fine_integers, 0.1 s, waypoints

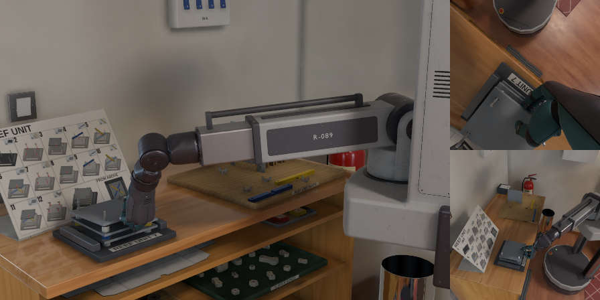R 646 267 90, 85 -33 -41, -38 15 -91, 20, tips 16 33 121, 24 68 123, 7 67 123, -8 30 74, -17 30 64. Base. Camera -214 1448 627, 43 -87 -25, -90 -45 -1
64605,26719,9032,-12552,18272,-11850,1983,1586,3260,12109,2402,6794,12257,689,6692,12278,-829,2954,7382,-1699,2981,6421,0,0,0

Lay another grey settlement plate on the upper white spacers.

63934,26944,8532,-13243,19286,-10828,2429,1510,3002,12132,2400,7060,12262,543,6895,12193,-829,3054,7682,-1720,3150,6762,0,86,0
